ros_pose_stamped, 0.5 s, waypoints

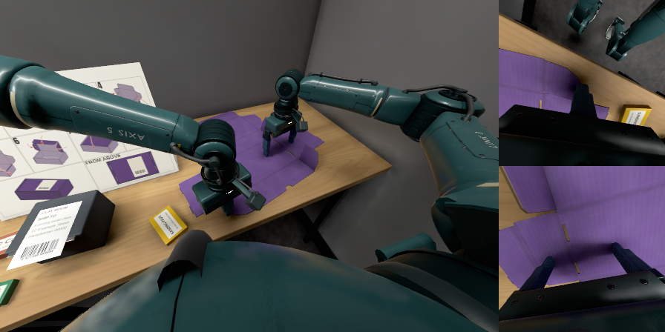R 501 -247 15, 0 0 -100, -33 94 0, 108. L 308 -26 21, 0 0 -100, -34 94 0, 0. Base. Head -16 48. Camera 103 -21 397, 65 -19 -74, -28 -96 0
right_pose: {position: {x: 0.5014, y: -0.2474, z: 0.0148}, orientation: {x: -0.170, y: 0.985, z: 0.000, w: 0.002}}
right_gripper: {position: 0.1081}
left_pose: {position: {x: 0.3078, y: -0.0264, z: 0.0213}, orientation: {x: 0.172, y: -0.985, z: -0.002, w: 0.001}}
left_gripper: {position: 0.0000}
base: {forward: 0.0000, left: 0.0000, turn_left: 0.000}
head: {pan: -0.286, tilt: 0.831}

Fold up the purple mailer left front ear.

right_pose: {position: {x: 0.5010, y: -0.2472, z: 0.0018}, orientation: {x: -0.171, y: 0.985, z: -0.008, w: -0.001}}
right_gripper: {position: 0.1093}
left_pose: {position: {x: 0.3203, y: -0.0582, z: 0.0595}, orientation: {x: 0.172, y: -0.985, z: 0.003, w: 0.000}}
base: {forward: 0.0001, left: -0.0001, turn_left: 0.000}
